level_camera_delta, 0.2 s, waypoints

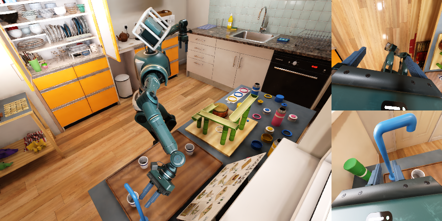R -125 682 298, -67 48 -56, -64 1 77, 31. L 130 508 1553, 1 100 0, 37 -1 -93, 110. Base. Camera 896, -4 62 79, 100 6 0

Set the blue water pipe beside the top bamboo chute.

R498502498500500500500 L500500500 B500500500
